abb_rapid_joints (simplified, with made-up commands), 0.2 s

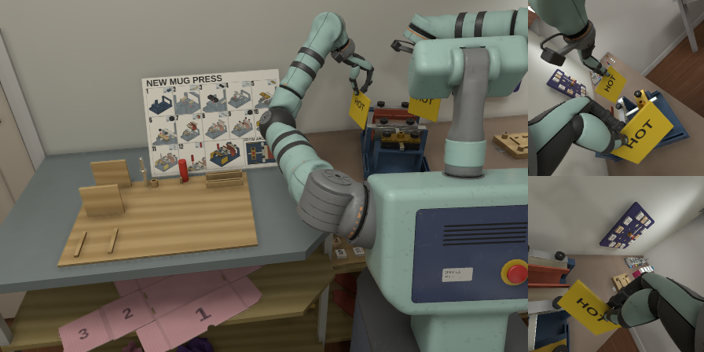R joints 156 44 -117 84 -112 117 -105, 583 -122 249, 0 0 -100, 50 -86 0, 0, tips 13 33 105, 18 44 106, 4 46 105. L joints 101 41 -26 75 136 -125 22, 591 79 250, 0 1 -100, -18 98 0, 0, tips 13 -34 104, 17 -45 105, 3 -45 105. Torso joints 110. Base. Camera -501 357 688, 84 0 -54, -2 -100 -3
T_ROB_R: MoveAbsJ [155.6,43.7,-117.3,83.7,-112.1,117.1,-105.4], v10, fine, tool0;
T_ROB_R: g_MoveTo 0.0;
T_ROB_R: Set_thumb [12.7,33.3,104.8];
T_ROB_R: Set_index [18.4,44.1,106.0];
T_ROB_R: Set_middle [4.0,45.5,104.7];
T_ROB_L: MoveAbsJ [101.2,41.0,-25.8,74.9,136.1,-125.4,21.6], v10, fine, tool0;
T_ROB_L: g_MoveTo 0.0;
T_ROB_L: Set_thumb [12.5,-33.5,103.9];
T_ROB_L: Set_index [16.7,-45.1,105.1];
T_ROB_L: Set_middle [3.3,-44.9,105.0];
Set_torso [110.0];
Set_base [0.0,0.0,0.0];

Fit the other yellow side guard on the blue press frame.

T_ROB_R: MoveAbsJ [155.5,43.7,-117.3,83.5,-112.1,117.1,-105.5], v10, fine, tool0;
T_ROB_R: g_MoveTo 0.5;
T_ROB_R: Set_thumb [14.5,48.8,98.6];
T_ROB_R: Set_index [16.7,32.3,101.1];
T_ROB_R: Set_middle [4.1,40.5,102.1];
T_ROB_L: MoveAbsJ [100.4,40.2,-25.4,74.6,136.0,-125.2,20.1], v40, fine, tool0;
T_ROB_L: Set_thumb [13.6,-47.5,98.2];
T_ROB_L: Set_index [16.5,-35.1,101.0];
T_ROB_L: Set_middle [3.4,-40.6,102.8];
Set_base [-0.1,0.1,0.0];
